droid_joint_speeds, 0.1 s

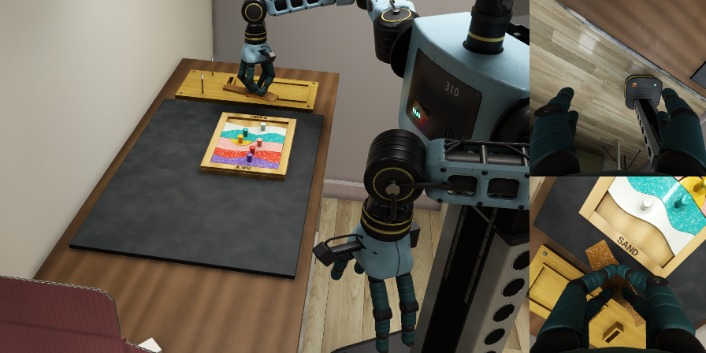R joints 77 114 -93 92 100 -78 -34, 247 -614 100, -2 10 -99, 98 19 0, 0, tips 19 -7 131, 19 5 131, -19 12 131, -19 -13 131. L joints -23 119 30 112 116 -84 124, 416 317 264, 0 0 -100, 0 -100 0, 112, tips 19 66 131, 19 -66 131, -19 -66 131, -19 66 131. Torso joints 742. Base. Camera 748 773 858, -29 -76 -58, -94 34 2

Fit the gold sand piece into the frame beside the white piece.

[0.04, 0.03, -0.02, 0.22, -0.05, 0.17, 1.88, 1.00, 0.000, 0.000, 0.000, 0.000, 0.012, -0.003, 0.000, 0.000, 0.000, 0.000, 0.000, 0.000, 0.01, 0.00, 0.00, 0.00, 0.01, -0.01, 0.00, 0.00, 0.000, 0.000, 0.000, 0.000, 0.000, 0.000, 0.000, 0.000, 0.000, 0.000, 0.000, 0.000, -0.005, 0.000, 0.000, 0.00]
